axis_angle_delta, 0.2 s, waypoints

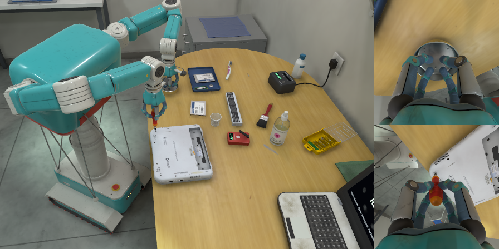R 443 -21 877, 1 -1 -100, 69 -72 1, 17, tips 0 -16 121, 14 0 122, 0 14 122, -16 0 122. L 332 292 775, 0 0 -100, 58 -82 0, 22, tips 0 18 123, 18 0 123, 0 -18 123, -18 0 123. Base. Camera 921 -764 1674, -30 65 -69, 90 44 3

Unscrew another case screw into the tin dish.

right position: -0.1 0.0 -0.4; rotation: 0.00 0.00 1.00 30.5; gripper: 0.2; thumb: 0.0 2.9 -2.2; index: -3.9 0.8 -3.5; middle: 0.5 -3.9 -3.6; ring: 3.9 0.8 -3.4
left position: 0.0 0.0 0.0; gripper: 2.2; thumb: 0.0 0.1 0.0; index: 0.0 0.0 0.0; middle: 0.0 0.0 0.0; ring: 0.0 0.0 0.0
base: 0.0 0.0 0.0
